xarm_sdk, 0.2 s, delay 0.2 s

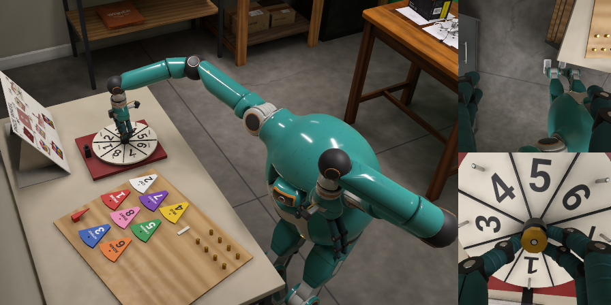R 363 -704 85, -1 -2 -100, 3 100 -2, 25, tips 0 -23 146, 12 22 147, -12 16 147. L 330 291 411, 0 0 -100, 0 -100 0, 126, tips 0 75 145, 12 -74 147, -12 -74 147. Base. Camera 1051 797 1426, -48 -58 -67, -79 62 3
right.set_servo_cartesian([363.3, -703.6, 85.3, -178.7, -0.8, 178.3])
right.set_gripper_position(166)
right.move_thumb(0.0, -22.8, 145.9)
right.move_index(11.5, 21.9, 146.6)
right.move_middle(-11.5, 15.7, 147.3)
left.set_servo_cartesian([330.0, 290.7, 410.9, 179.8, 0.1, 0.0])
left.set_gripper_position(850)
left.move_thumb(0.0, 75.1, 145.4)
left.move_index(11.5, -74.0, 146.6)
left.move_middle(-11.5, -74.0, 146.5)
base.move(0.0, 0.0, 0.0)

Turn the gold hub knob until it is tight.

right.set_servo_cartesian([363.4, -704.0, 84.9, -178.7, -0.8, 174.3])
right.set_gripper_position(39)
right.move_thumb(0.0, -2.8, 138.3)
right.move_index(11.5, 7.0, 142.0)
right.move_middle(-11.5, 2.2, 141.4)
